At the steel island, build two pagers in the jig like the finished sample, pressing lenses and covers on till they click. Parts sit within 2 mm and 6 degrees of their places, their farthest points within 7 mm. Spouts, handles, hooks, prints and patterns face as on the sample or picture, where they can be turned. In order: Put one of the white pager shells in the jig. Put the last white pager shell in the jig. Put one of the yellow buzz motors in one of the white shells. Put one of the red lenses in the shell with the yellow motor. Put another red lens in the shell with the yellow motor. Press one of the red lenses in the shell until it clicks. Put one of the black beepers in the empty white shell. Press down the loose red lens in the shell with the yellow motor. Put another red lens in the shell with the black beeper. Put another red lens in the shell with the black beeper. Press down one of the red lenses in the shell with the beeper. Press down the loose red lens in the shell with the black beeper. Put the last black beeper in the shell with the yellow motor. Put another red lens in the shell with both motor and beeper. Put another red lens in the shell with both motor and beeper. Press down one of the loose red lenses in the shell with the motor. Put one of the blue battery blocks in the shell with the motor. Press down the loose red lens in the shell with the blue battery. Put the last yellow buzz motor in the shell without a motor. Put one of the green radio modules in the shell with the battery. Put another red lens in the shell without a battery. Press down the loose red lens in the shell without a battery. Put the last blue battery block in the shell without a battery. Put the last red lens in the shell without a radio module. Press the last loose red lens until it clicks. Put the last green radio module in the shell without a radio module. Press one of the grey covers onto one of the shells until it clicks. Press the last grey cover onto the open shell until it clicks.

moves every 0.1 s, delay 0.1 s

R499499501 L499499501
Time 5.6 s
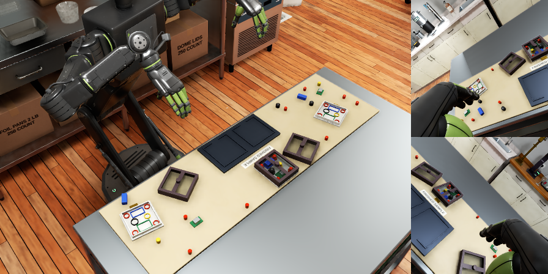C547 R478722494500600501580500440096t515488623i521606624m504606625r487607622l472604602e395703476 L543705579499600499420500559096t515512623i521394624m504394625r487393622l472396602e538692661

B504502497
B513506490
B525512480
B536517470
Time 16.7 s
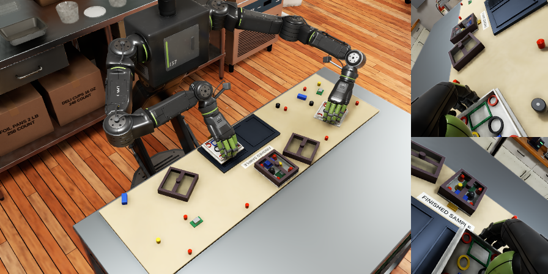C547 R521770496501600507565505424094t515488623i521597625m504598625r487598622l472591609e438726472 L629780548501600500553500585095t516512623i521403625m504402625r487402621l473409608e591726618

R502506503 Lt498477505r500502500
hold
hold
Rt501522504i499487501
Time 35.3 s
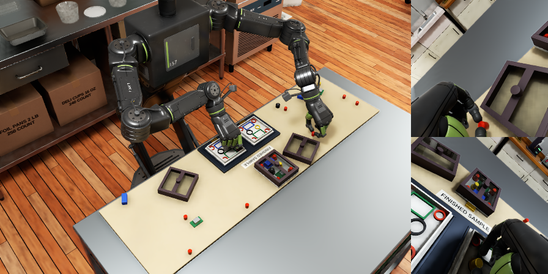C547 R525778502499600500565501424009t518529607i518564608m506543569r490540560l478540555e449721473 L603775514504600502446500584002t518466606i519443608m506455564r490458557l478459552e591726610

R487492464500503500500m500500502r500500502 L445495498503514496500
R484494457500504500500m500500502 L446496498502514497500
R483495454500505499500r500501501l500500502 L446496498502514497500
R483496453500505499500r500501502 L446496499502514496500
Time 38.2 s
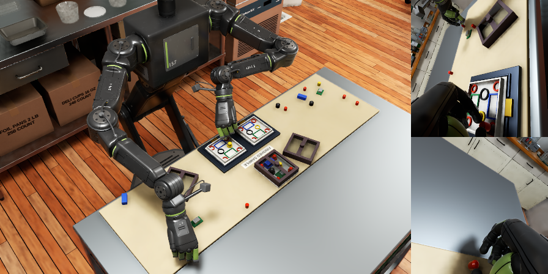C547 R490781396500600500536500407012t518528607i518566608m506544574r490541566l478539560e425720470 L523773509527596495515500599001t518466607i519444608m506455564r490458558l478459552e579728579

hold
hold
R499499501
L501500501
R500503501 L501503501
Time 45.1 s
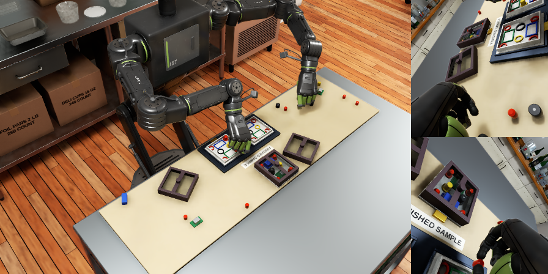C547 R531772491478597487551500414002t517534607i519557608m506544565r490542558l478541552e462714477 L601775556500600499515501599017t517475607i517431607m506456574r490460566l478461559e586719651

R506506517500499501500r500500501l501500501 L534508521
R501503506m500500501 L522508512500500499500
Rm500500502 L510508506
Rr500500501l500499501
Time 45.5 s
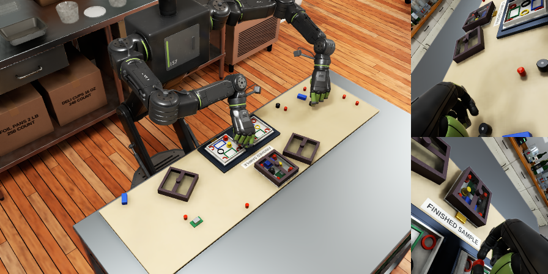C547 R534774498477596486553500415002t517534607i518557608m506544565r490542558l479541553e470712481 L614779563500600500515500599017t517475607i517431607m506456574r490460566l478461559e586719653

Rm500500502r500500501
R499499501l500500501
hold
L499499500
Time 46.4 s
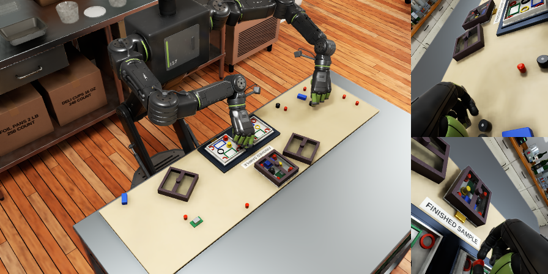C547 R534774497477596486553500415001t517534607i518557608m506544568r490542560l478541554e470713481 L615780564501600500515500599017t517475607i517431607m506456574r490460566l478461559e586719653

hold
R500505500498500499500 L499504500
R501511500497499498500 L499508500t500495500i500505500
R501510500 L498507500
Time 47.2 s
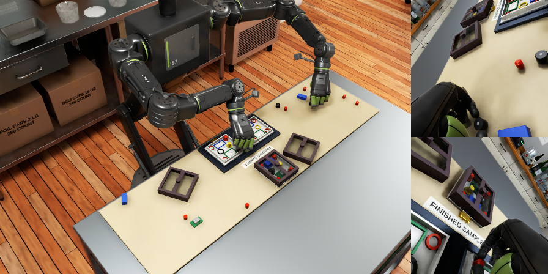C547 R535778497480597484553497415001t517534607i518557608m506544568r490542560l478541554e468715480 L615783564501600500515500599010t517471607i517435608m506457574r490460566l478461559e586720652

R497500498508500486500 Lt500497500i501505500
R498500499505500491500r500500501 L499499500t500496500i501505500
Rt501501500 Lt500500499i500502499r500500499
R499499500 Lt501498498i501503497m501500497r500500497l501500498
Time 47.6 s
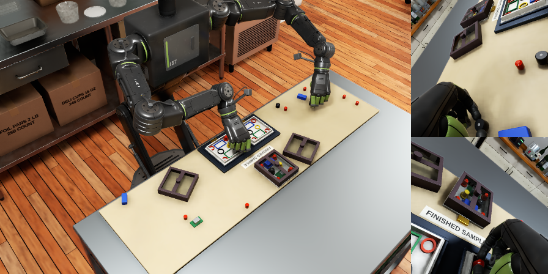C547 R534779497501600496553496415002t517534607i518557608m506544568r490542560l478541554e459718476 L614783564501600500515500599006t517469607i518440609m506457574r490460566l478461559e586720652

Li500503497
Lt501495498i501504498m500500497r500500497l501500497
Lm500500497r500500497
Lt500497499m500500497r500500497l500500498
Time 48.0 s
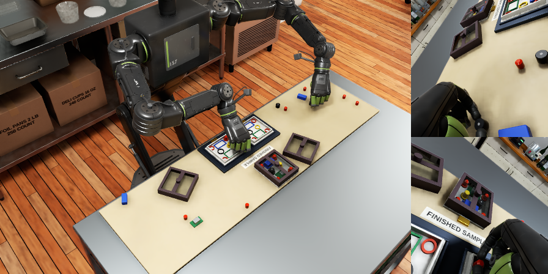C547 R535779497501600497553496415002t518533607i518556608m506544568r490542560l478541554e458718475 L615783564501600500515500599005t518468606i518440608m507456572r490460564l479461558e586720652

Li500505498m500500497r500500497l500500498
Rt499502499 L498498500
L497498499m500500497r500499498l500499498
hold
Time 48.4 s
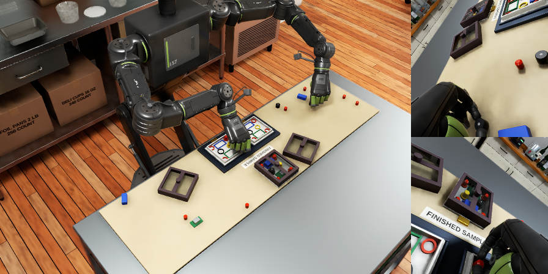C547 R534779497501600497553496415002t518533607i519556608m506544568r490542560l478541554e458718475 L615783564501600500515500599005t518468606i518440608m506456568r491460560l479461555e586720652

hold
Lm500499498r499499499l500499499
hold
Rt500501499i500498499
Rt500501500i500499500
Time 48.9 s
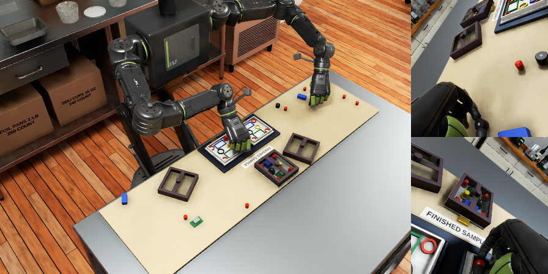C547 R535779497501600497553496415002t517533607i518556608m506544568r490542560l478541554e458718475 L614783564501600500515500599005t518468607i518440608m506456564r490459558l478459553e586720652

R498500500t500498500i500502500
Rt500495502i499504500
R499499499t500495500i499505500
R499496500t500497499
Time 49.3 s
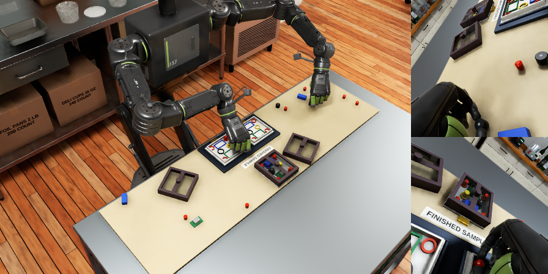C547 R534779497501600497553496415005t517531607i518558608m506544568r490542560l478541554e458718475 L614783564501600500515500599005t518468607i518440608m506455564r490459558l478459553e586720652

R498494500501500500500t500501499i500503500
R496491499503500501500i500503499m500500502r500500502l500500502
R496492499503500501500t500506499i501494499m500499507r500499506l500498505
Rt500506499i500495500
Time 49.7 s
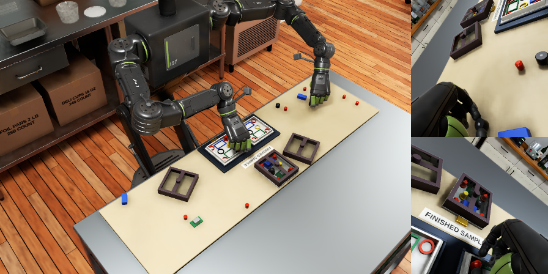C547 R534778497501600498553498415009t517529607i518562608m506544568r490542560l478541554e457717475 L614783564501600500515500599005t518468607i518440608m506455564r490459558l478459553e586720652

R498500500501500500500
R499501499i500495500
Ri501495500
Rt500502500i501495500
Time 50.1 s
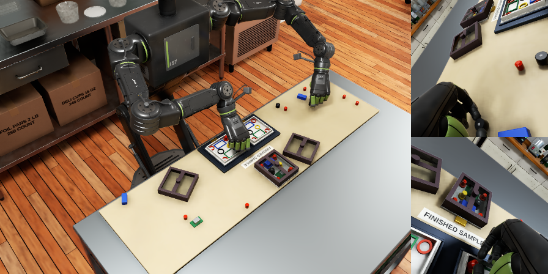C547 R534776497500600500553500415001t517535606i518558608m506543574r490541566l478539559e457717475 L614783564501600500515500599005t518468607i518440608m506455564r490459558l478459553e586720652

Rt500503500i500496499
Rt500503500
R498500501t500503500
R499503500t500504500i500499500
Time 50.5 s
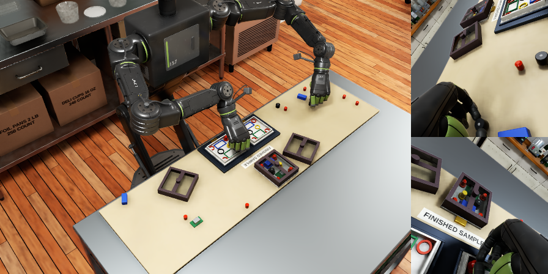C547 R534777496500600500553500415000t517537606i519552608m506543574r490541566l478539559e457717475 L614783564501600500515500599005t518468607i518440608m506455564r490459558l478459553e586720652

R499506500t500504500
R498509500t500502499i500498499
R498512500t502510494i502490494m500500498r500500498l501501498
R498513500t503516490i504484489m500500497r500500497
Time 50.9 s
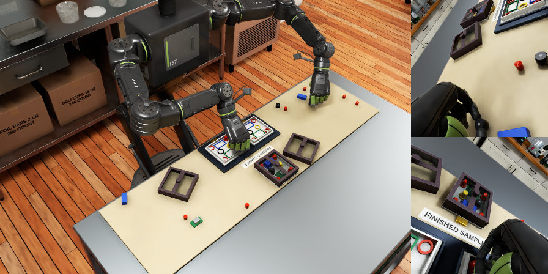C547 R534777497501600500553500415000t517540605i519552607m506543574r490541566l478539559e457717475 L614783564501600500515500599005t518468607i518440608m506455564r490459558l478459553e586720652

R497513500t504520488i504481487m500500497l501501497
R497512499i504482488m500500497r500500497
Rm500500497r500500497l500500498
Rm500500497l500500498
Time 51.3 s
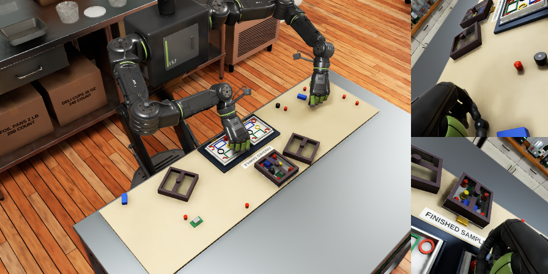C547 R534778497501600500553499415000t517540604i520551605m507543571r490541563l479540556e457718475 L614783564501600500515500599005t518468607i518440608m506455564r490459558l478459553e586720652

R497513499m500500497r500500497l500500498
R497515499m500500497l500501498
R497516499m500500497r499500497l500501498
Rm500500497l500501498
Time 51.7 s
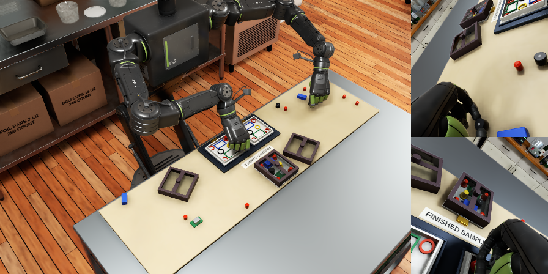C547 R534778497502600500553499415000t517540604i520551605m507543567r491541560l479540554e457718475 L614783564501600500515500599005t518468607i518440608m506455564r490459558l478459553e586720652

Rm500500497r500501498l500501498
Rm500501498r500501498
Rl500501499
R498511499t504518490i504484490 L499497498
R498501500500500501500t502508496i501494496m500499503r500500503l501499502 L497491497
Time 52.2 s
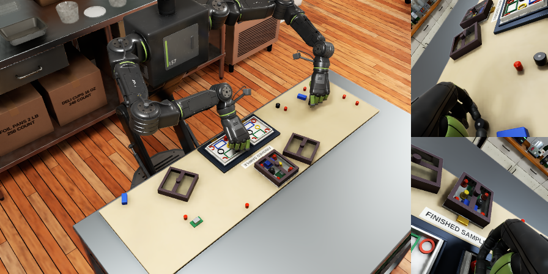C547 R534778497502600500553499415000t517540604i520551605m507544564r490541557l478542551e457718475 L614782564501600500515500599005t518468607i518440608m506455564r490459558l478459553e586720652

R498493498500500500500t501496501i499507501m500499507r500499504l501497504 L489487492500498499500
R499488495t500490503i498513502r500499508l501498507 L476485485500496498500
R498486488499499499500t500488502m500500506l500499506 L465486481500495497500
R498489476499498499500t500490503i498510502m499500505 L459487477499495496500
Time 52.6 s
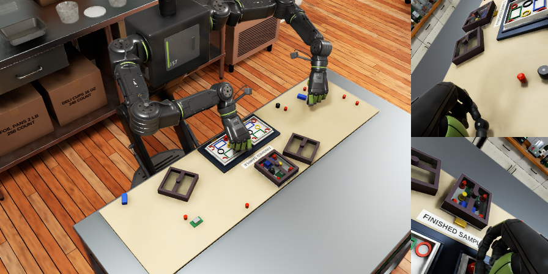C547 R534776495501600500553500415000t518538605i520556606m507543569r490540561l479539555e456716474 L609778560502600500512499599005t518468607i518440608m506455564r490459558l478459553e586719653

R499492463500497500500t500495500i499505500r500500502 L457489475499494496500e505498488
R501495452500496500500i499503500 L457491473500494497500e507500483
R502498446500496500500 L457493472500494497500e509502475
R501501444500496500500 L456494473500493497500e509506470
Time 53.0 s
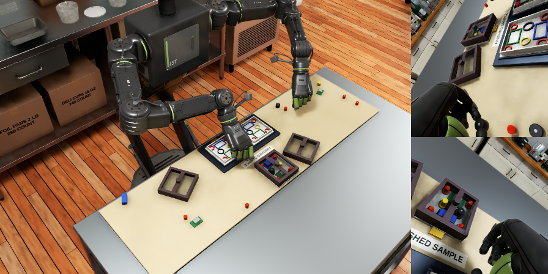C547 R534773480501600500556499417011t517528607i518566608m506543574r490540566l479539559e448714472 L592773549508600500504500600005t518468607i518440608m506455564r490459558l478459553e587719648

R501502445500496500500 L457494474500493496500e509507465
R501503446500496500500 L457494474500494496500
R501507448500496500500 L457496473500494496500
R501510450500496500500 L457497473500493497500
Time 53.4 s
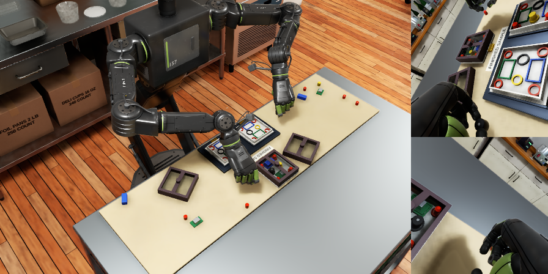C547 R535774458500600500561500421012t517528606i517566608m506543574r490540566l479539559e443714471 L575772538513599501496500600005t518468607i518440608m506455564r490459558l478459553e591721632

R501511460499497500500 L457499473500493497500
R500512475499498499500 L457500473500494496500
R500510489 L462503477500495496500
L472507484500496497500e489506460
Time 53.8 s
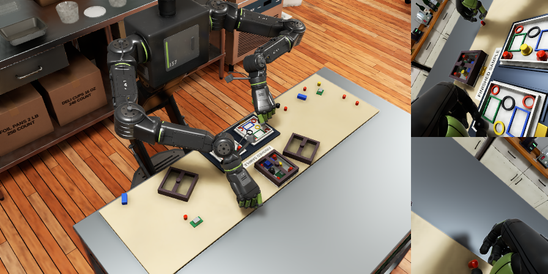C547 R536779437500600500565500424012t517528606i517566608m506543574r490540566l479539559e445717472 L554771524518598503485500599005t518468607i518440608m506455564r490459558l478459553e590727607

R500500502 L484507491
L494503497500499500500
R500499502
hold
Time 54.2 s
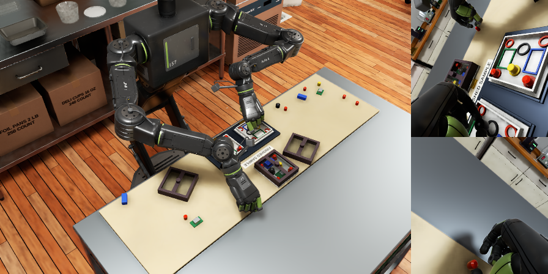C547 R536781436500600500565500424012t517528606i517566608m506543574r490540566l479539559e445718472 L546774519521598504481500598005t518468607i518440608m506455564r490459558l478459553e587729595

hold
hold
hold
R500498502 L500499502
R500498503 L501499502
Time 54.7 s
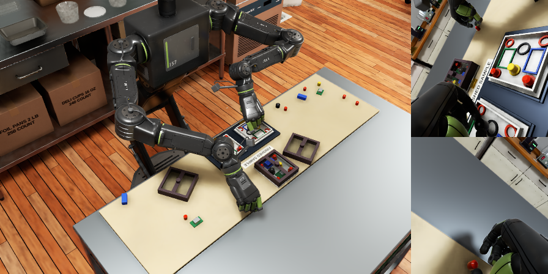C547 R536781436500600500565500424012t517528606i517566608m506543574r490540566l479539559e445718472 L546774519520598504481500598005t518468607i518440608m506455564r490459558l478459553e587729595

hold
hold
hold
R500504501 L499505501
R500509501t500505500i500495500 L499510501
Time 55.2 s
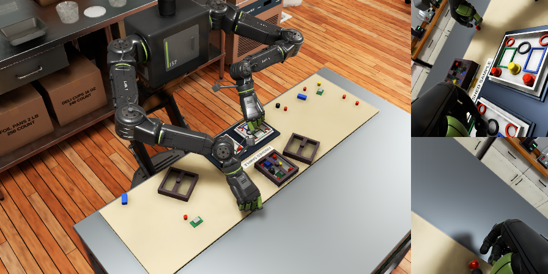C547 R536781437500600500565500424012t517528606i517566608m506543574r490540566l479539559e445718472 L547774519520598504481500598005t518468607i518440608m506455564r490459558l478459553e587729596

R500507501 L499508501
R499502501i501495500 L500504501499500501500
Ri501495500 L499502501498500505500
Rt500501500i501495500 L499501501498500510500t499497498r500499499
